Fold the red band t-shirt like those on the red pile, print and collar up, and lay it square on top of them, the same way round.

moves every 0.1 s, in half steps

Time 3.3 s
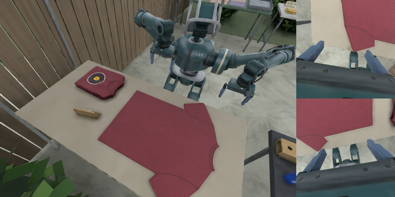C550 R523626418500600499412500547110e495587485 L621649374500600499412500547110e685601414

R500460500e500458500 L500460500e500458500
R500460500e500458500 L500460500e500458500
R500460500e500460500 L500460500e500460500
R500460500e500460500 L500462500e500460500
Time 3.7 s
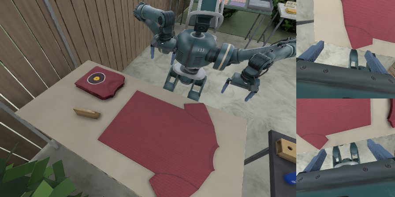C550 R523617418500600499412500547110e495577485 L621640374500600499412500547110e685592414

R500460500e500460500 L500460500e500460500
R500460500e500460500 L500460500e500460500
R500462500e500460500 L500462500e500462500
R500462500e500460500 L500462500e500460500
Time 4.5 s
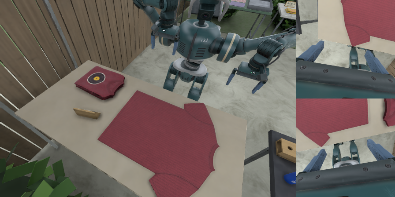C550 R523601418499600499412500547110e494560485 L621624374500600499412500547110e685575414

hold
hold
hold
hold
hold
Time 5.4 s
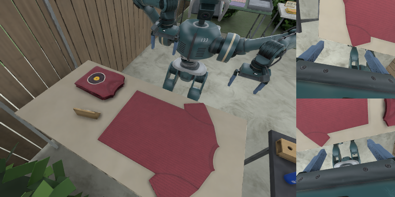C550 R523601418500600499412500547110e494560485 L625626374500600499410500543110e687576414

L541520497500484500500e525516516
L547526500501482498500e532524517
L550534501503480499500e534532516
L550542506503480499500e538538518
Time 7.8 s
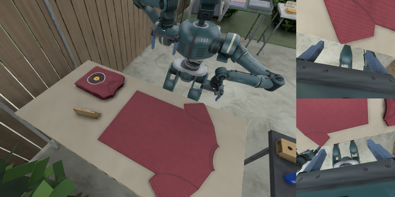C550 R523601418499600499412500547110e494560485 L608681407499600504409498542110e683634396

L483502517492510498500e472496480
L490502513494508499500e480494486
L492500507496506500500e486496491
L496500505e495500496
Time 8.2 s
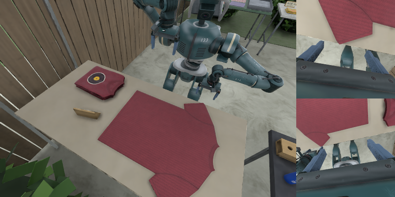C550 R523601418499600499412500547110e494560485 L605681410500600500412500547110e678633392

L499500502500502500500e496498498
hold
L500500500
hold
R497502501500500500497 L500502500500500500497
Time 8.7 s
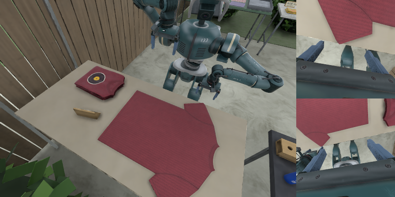C550 R523601418500600499412500547110e494560485 L605681410500600500412500547110e678633392

R487516509 L500504500
R474532519500500500496 L499508502500500500496
R466542526 L499512502
R462548529500500500495 L501514503500500500496
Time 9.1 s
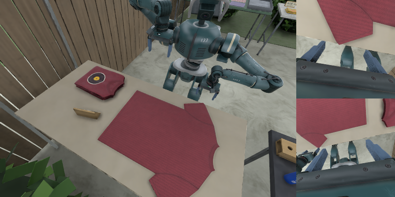C550 R518609422500600499412500547099e489563489 L605683410500600500412500547100e678634392

R460554530e462522533 L502514501
R457560531500500500494e463524536 L502516501500500500495
R456566533e462530535 L501518503
R456572533501500498493e462536535 L501518503500500500495
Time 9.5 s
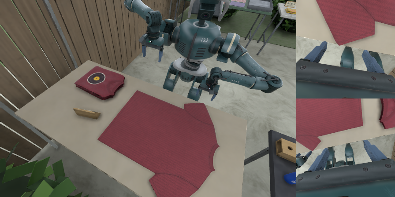C550 R508623429500600499412500547088e480569497 L606687411500600500412500547090e679635393

R454576532 L501518503
R454580532500500500494 L501520503500500500494
R459584532 L501522503
R462588529502500501493e462556524 L501522503500500500494
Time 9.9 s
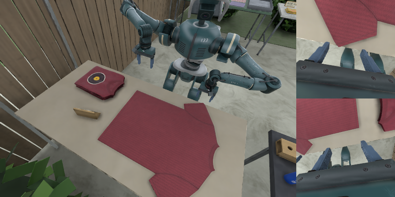C550 R500639435500600499412500547079e472579505 L606691411500600500412500547083e679637394

R464590525e464562521 L503522504
R468592522500500500493e468566521 L502522501500500500494
R473592520e475564517 L501522503
R477592516500502500495e477564511 L501522503500500500495
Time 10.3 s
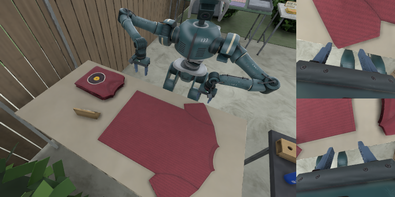C550 R492662441500600500412500547061e465593509 L606697412500600500412500547067e679639395

R483590512 L501520503
R487590509500500500497 L503520504500500500495
R489588508e489546499 L503520504
R492586507e491546496 L502520501500500500496
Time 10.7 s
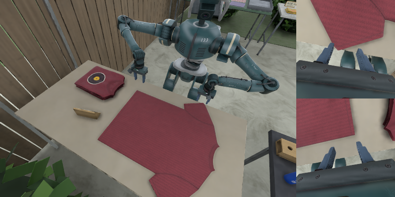C550 R489682443500600501412500547056e461604509 L607701412500600500412500547057e680641395

R493580506 L500518500
R496574505498500499495 L501516503500500500496
R496570503 L501514503
R496564503e497534492 L501514503500500500497
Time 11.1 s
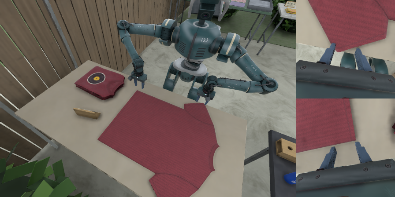C550 R488696444500600500412500547051e460611507 L607704413500600500412500547053e679642396

R499558502 L502512501
R499548502 L500510500
R502528501 L500506500
hold
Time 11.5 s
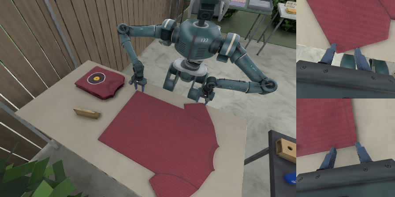C550 R488707444500600500412500547051e460616505 L607706413500600500412500547050e679643396

hold
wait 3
R500504500 L502504501
R502510501 L503510499
R501512503 L503512499
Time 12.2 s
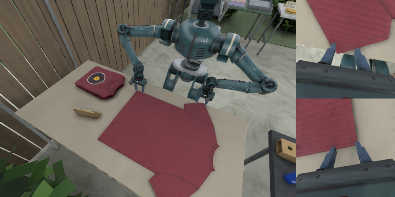C550 R488707445500600500412500547051e460617504 L607707413500600500412500547050e680643396

R501510503500502500500 L502510501
R502510501 L502510501
R502512501 L502512501
R504512502 L503512499
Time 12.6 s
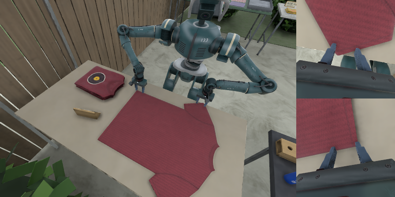C550 R489709445500600500412500548051e460618504 L607710413500600500412500547050e680644397

R504510502 L503510499
R504510502e499512497 L503510499
R502510501e499518502 L502510501e504502502
R502508501e499516502 L502508501e502500501
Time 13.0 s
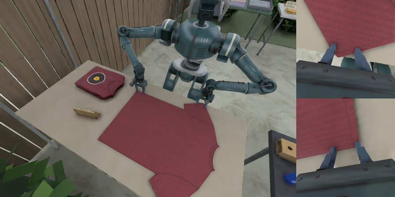C550 R489712445500600500412500548051e460620504 L608712413500600500412500547050e680645397

hold
R500502500 L500502500
hold
hold
hold
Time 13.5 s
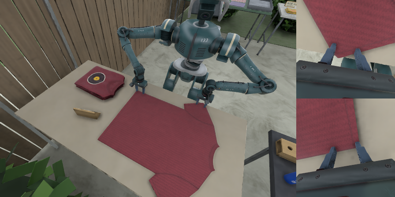C550 R490713445500600500412500548051e460621504 L608713413500600500412500547050e680645397

R500504500 L500502500
R500506500 L500504500
R500506500502500501500 L500506500
R500506500 L500506500
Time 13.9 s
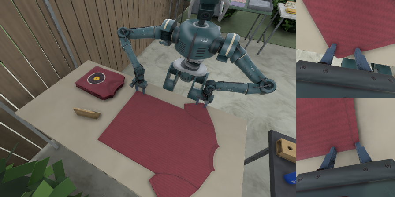C550 R490714445500600501412500548051e460621503 L608714413500600500412500547050e680645397

R500506500 L500506500
R499506502 L500506500
R499506502500500500497
R500506500500500500509 L500504500500500500500
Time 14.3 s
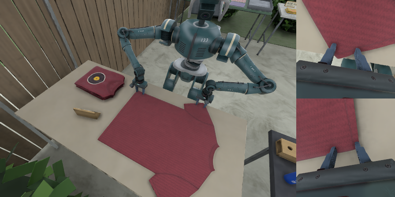C550 R489715445500600500412500548049e460622503 L608714413500600500412500547050e680645398

R500508500
hold
R500506500 L500506500
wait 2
R499506502500500500495 L500506500500500500496
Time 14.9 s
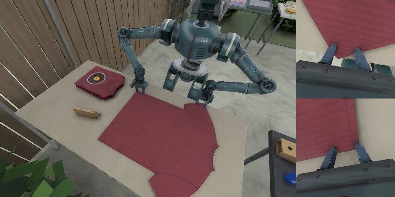C550 R490715445499600500412499548050e461622503 L608714413500600500412500547050e680645398

R500504500
R503506499499500497490 L500504500501500498492
R505506498 L500504500
R504504500501500498496 L500504500500500500496
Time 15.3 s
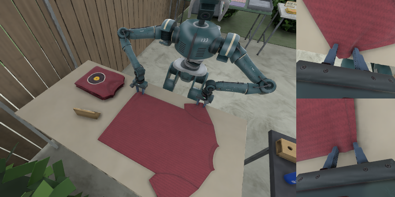C550 R490715445499600500412500547037e460622503 L608714413500600500412500547037e680645397

R505506498
R505506498500500500495 L500506500500500500495
R507504499
R507506499501500498495 L500504500501500498495
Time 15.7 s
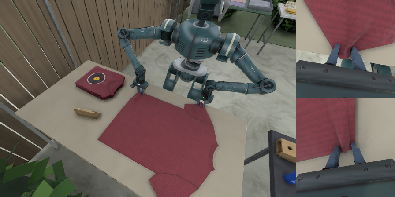C550 R491715445499600500412499547029e461622502 L608714413499600500412499548028e680645398

L497504501
R504506500501500498495 L497506501500500500495
R507506499
R507506499501500498495 L500504500501500498495
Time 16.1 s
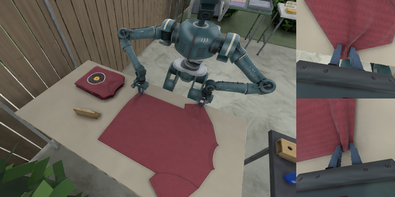C550 R492715444499600500412499547023e461622501 L607714413499600500412499548023e680646397

R505506498
R505506498501500498495 L500506500500500500495
R505504498
R505504498500500500495 L500504500501500498496
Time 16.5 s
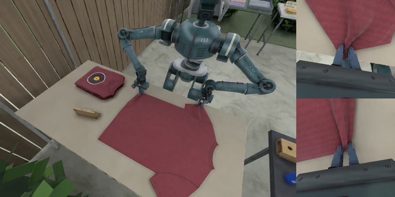C550 R493715444499600500412499547011e461622500 L607714413499600500412499548011e680646397

R507506499
R507506499501500498497 L500506500500498500497
R505506498
R505506498 L499504502
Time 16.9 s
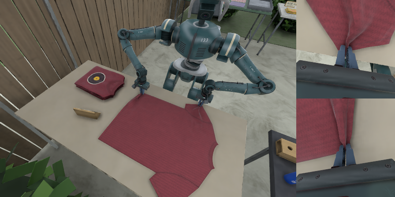C550 R494715443499600500412499547005e461622499 L607714413499600500412499547006e679646397

R505504498
L500506500
R503506499
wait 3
L500504500
hold
hold
L500506500
R502504501
hold
hold
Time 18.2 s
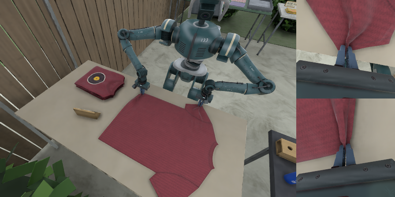C550 R494715443499600500412499547005e461622499 L607714413499600500412499547006e679646397

R500506500 L500504500
hold
hold
L500506500
hold
hold
hold
hold
L500504500
hold
hold
L500506500
R502504501
hold
R500506500
L500504500
hold
hold
L500506500
hold
hold
hold
hold
L500504500
hold
L500506500
hold
hold
hold
hold
L500504500
hold
hold
L500506500
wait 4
L500504500
hold
L500506500
hold
hold
hold
R500498500 L500500500
R500492500 L503494499
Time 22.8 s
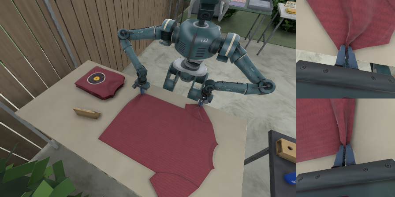C550 R494714443500600500412500547005e461622499 L607713413499600500412500547006e679646397

R500486500 L504486497501502498500
R500480500 L504480497
R497478501 L504478497
R497478501 L504478495
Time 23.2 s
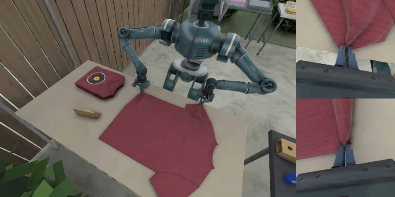C550 R494710443500600500412500547005e461621501 L608709413500600500412500548006e680644397

R498478499 L504478495
R498480499 L504480497
R498484499 L504484497
R500486500 L503488499
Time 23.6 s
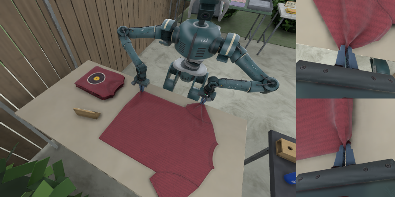C550 R493706443500600500412500547005e461619502 L608705412500600500412500548006e682642397

L501494498
hold
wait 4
R499500502
hold
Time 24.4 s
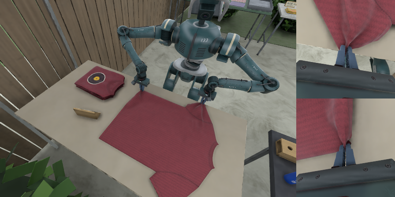C550 R493705443500600500412500547005e460619503 L608705412500600500412500548006e682642397

hold
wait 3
B499500500
B498500500
B497500500
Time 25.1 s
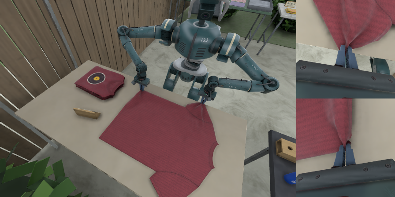C550 R494705444500600500412500547005e461619503 L609705412500600500412500548006e682642397

B495500500
B494500500
B493500500
B492500500
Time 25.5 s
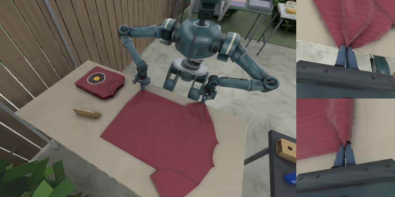C550 R495705446500600500412500547005e462619505 L610705415500600500412500548006e683642400

B491500500
B490500500
B488500499
B487500499
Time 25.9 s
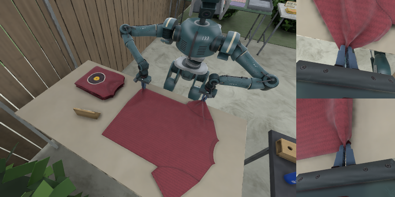C550 R497705450500600500412500548005e464619509 L612705418500600500412500548006e685642403

B487500500
B486500500
B486500500
B485500500
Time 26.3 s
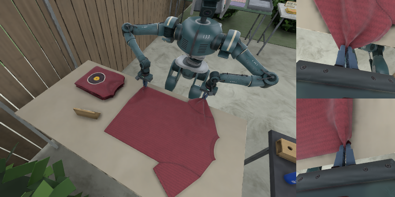C550 R500705456500600500412500548005e467619515 L615705424500600500412500548006e688642409

B484500500
B484500500
B484500500
B483500499
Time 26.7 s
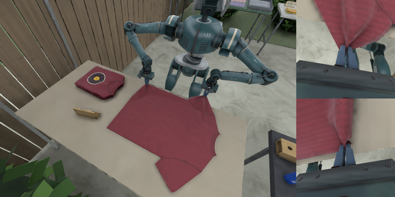C550 R503705462500600500412500548005e470619521 L618705431500600500412500548006e691642415

B483500499
B483500500
B484500500
B484500500
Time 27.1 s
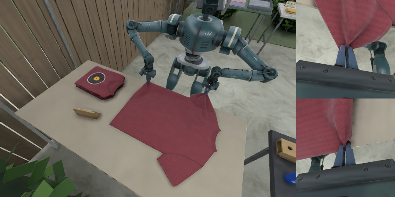C550 R507705469500600500412500548005e474619528 L622705437500600500412500548006e694642421

B484500500
B484500500
B485500500
B486500500
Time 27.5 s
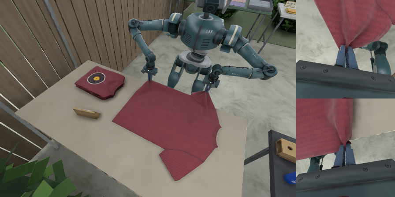C550 R510705475500600500412500548005e477619534 L625705443500600500412500548006e698642427

B487500499
B488500499
B489500500
B489500500
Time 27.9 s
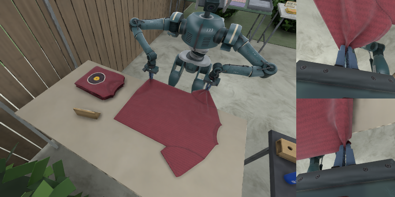C550 R512705479500600500412500548005e479619539 L627705447500600500412500548006e700642432

B490500500
B491500500
B493500500
B494500500
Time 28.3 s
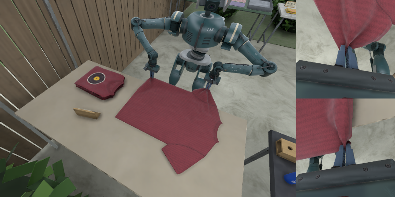C550 R514705483500600500412500548005e481619542 L629705451500600500412500548006e702642436

B495500500
hold
B498500500
L500500500
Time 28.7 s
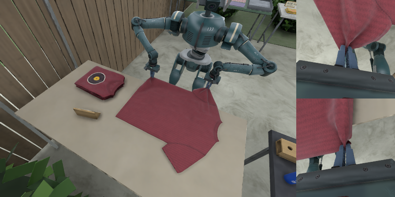C550 R515705484500600500412500548005e482619544 L630705452500600500412500548006e703642437

hold
hold
hold
hold
hold
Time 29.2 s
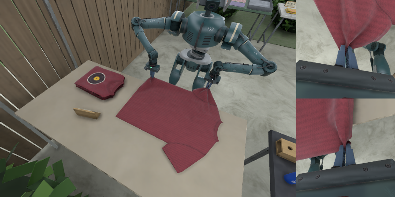C550 R515705484500600500412500548005e482619544 L630705452500600500412500548006e703642437

hold
hold
R499494497 L499486497
R496488494503498499500 L496472494503498499500
R495486491504498497500 L493464490504498497500
